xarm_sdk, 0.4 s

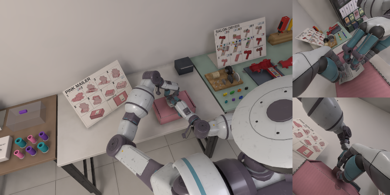R 641 29 978, 82 11 -56, 54 19 82, 19, tips 22 38 153, 30 77 154, 6 77 154. L 715 16 956, -1 0 -100, -4 100 0, 0, tips 22 -49 152, 30 -68 153, 6 -70 153. Base. Camera -107 327 2029, 63 -11 -77, -29 -95 -11
right.set_servo_cartesian([640.6, 29.0, 978.2, 124.2, 5.6, 101.2])
right.set_gripper_position(137)
right.move_thumb(21.8, 37.7, 153.0)
right.move_index(30.3, 77.4, 154.2)
right.move_middle(6.3, 77.2, 154.2)
left.set_servo_cartesian([715.0, 16.1, 956.0, 179.8, -0.4, -177.4])
left.set_gripper_position(0)
left.move_thumb(22.2, -49.0, 151.7)
left.move_index(29.6, -68.1, 153.5)
left.move_middle(5.8, -69.7, 153.2)
base.move(0.0, 0.0, 0.0)

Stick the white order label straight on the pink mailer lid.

right.set_servo_cartesian([644.0, 29.3, 977.4, 124.3, 5.6, 101.2])
right.set_gripper_position(139)
right.move_thumb(21.6, 38.0, 153.0)
right.move_index(30.2, 77.5, 154.2)
right.move_middle(6.3, 77.5, 154.3)
left.set_servo_cartesian([715.5, 16.0, 945.9, 180.1, -0.5, -177.5])
left.set_gripper_position(41)
left.move_thumb(21.2, -45.0, 152.7)
left.move_index(29.6, -71.1, 154.5)
left.move_middle(5.7, -71.4, 153.9)
base.move(-0.1, -0.1, 0.0)
